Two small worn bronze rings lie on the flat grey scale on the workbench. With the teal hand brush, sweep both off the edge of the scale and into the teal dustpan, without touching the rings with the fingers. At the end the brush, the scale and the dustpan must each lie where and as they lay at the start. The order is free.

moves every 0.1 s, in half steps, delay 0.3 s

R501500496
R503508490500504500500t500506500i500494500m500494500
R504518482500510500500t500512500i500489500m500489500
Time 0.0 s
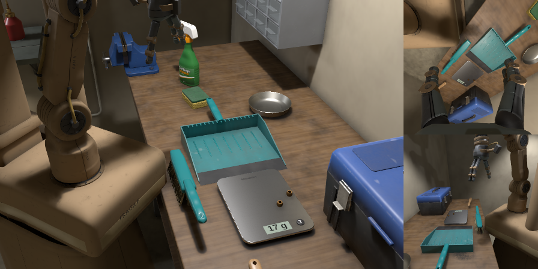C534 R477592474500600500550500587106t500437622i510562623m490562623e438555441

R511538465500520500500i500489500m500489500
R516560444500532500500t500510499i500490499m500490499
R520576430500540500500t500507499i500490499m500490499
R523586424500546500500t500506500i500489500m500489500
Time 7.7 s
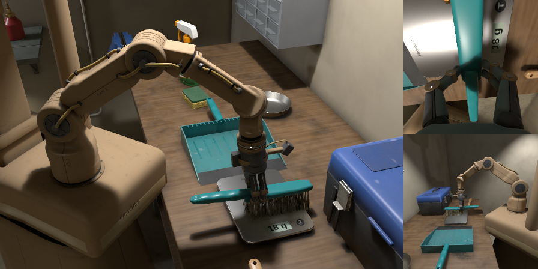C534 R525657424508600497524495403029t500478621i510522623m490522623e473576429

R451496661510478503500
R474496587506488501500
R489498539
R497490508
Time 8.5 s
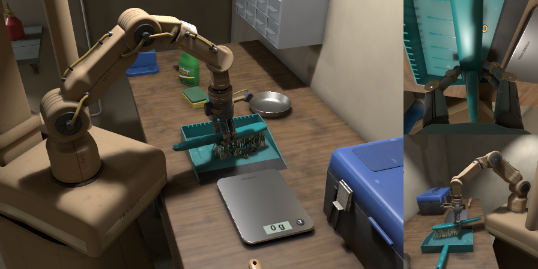C534 R511656477505600506545503411029t500478621i510522623m490522623e466573452

R500498498
hold
R497492492500496500500
R493482481500486502500
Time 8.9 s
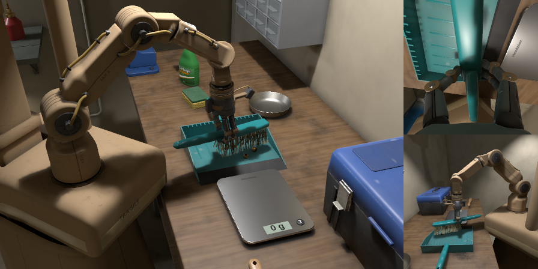C534 R511653475505600506545503411029t500478621i510522623m490522623e465572450

R483474463500472502500
R472472444498456500500
R463478434498446500500
R461490432498442500500
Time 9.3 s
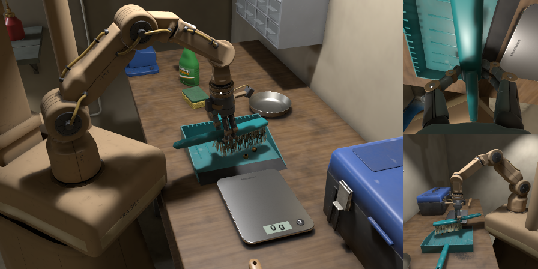C534 R510651473504600506550504413029t500478621i510522623m490522623e465571449

R465500433498442500500
R467502435500442500500
R466502439500440498500
R468502441500440498500
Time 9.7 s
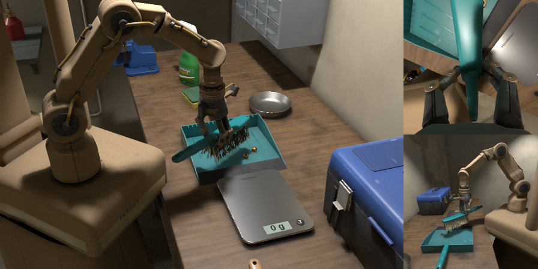C534 R503647460502600506578503438029t500478621i510522623m490522623e458563442

R468502443500440500500
R469504447498440500500
R472514454498444498500
R475530460498452498500
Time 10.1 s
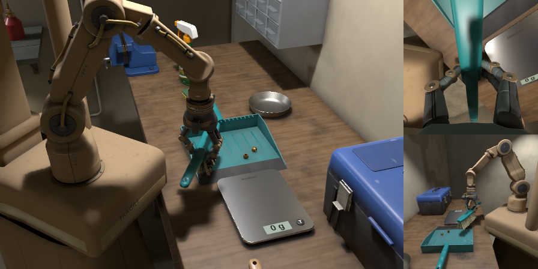C534 R496647447500600507597501478029t500478621i510522623m490522623e453559436

R482542473498466500500
R489546488496484499500
R496540499494496499500
R497530504492500499500
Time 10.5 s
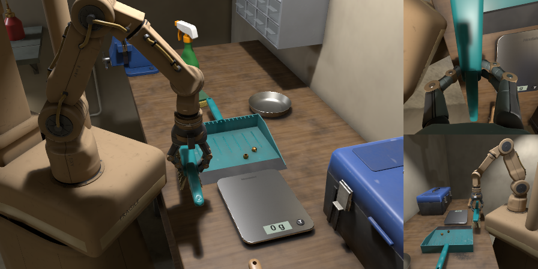C534 R489651437499600506598500519029t500478621i510522623m490522623e451558432

R500516502
hold
R500500498500500500500
hold
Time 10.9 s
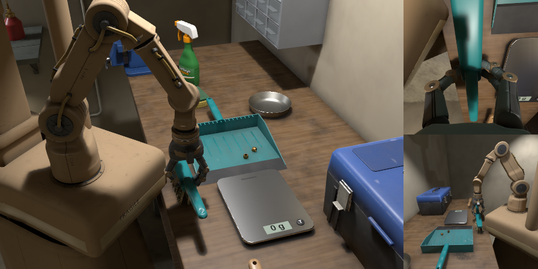C534 R488660437499600501596500526029t500478621i510522623m490522623e456561434

hold
Rt500517494i500485495m500485496
Rt500501500i500499500m500499500
Rt500499500i500501500m500501500
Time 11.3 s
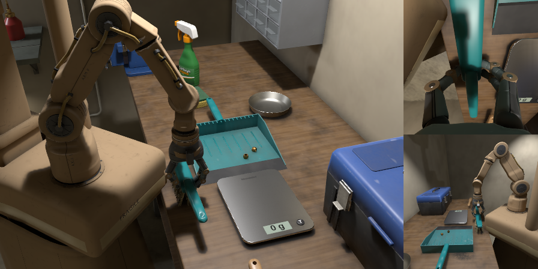C534 R488661437500600500596500526029t500478621i510522623m490522623e457561434

Rt500499500i500502500m500502500
Rt500499500i500502500m500502500
Rt500498500i500502500m500502500
Rt500491500i500508500m500508500
Rt500485500i500513500m500513500
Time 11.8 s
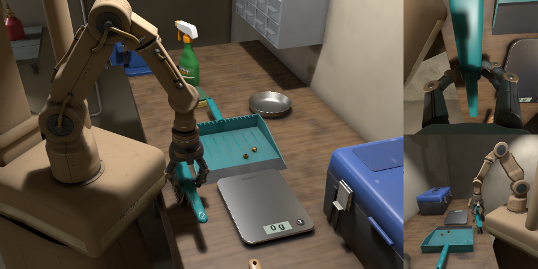C534 R488661437500600500596500526034t500476622i510524623m490524623e457561434

Rt500484500i500515500m500515500
hold
hold
hold
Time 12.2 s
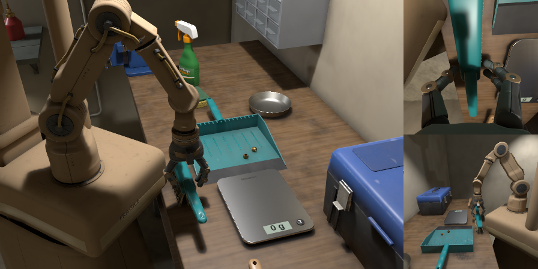C534 R488661437500600500597500526047t500469622i510530623m490530623e457561434

hold
hold
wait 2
R498492498
R498476498
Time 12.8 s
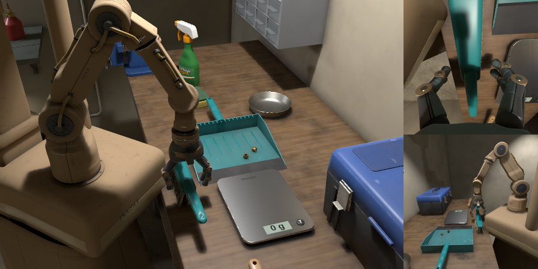C534 R488661437500600500597500526069t500458622i510541623m490541623e457561434

R500452498
R500428498
R500410498498500500500
R500402498
R500414498500500500500
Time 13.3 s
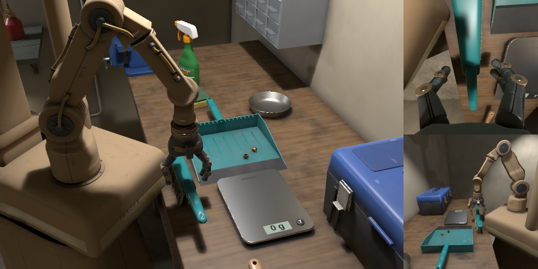C534 R488655437500600500597500526069t500458622i510541623m490541623e453559434

R501440496
R501466496
R500486498
hold
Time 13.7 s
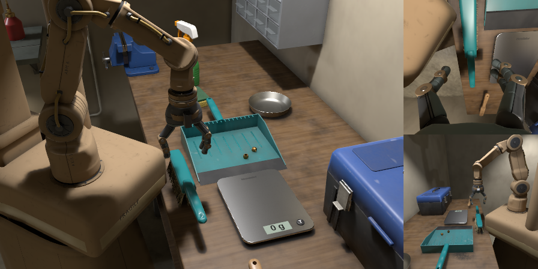C534 R488636437501600500596499526069t500458622i510541623m490541623e440554433

hold
hold
hold
hold
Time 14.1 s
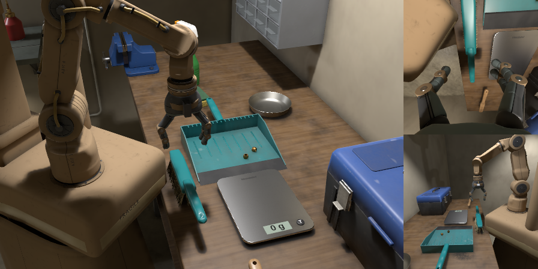C534 R488631437500600500596500526069t500458622i510541623m490541623e439554433

hold
hold
hold
hold
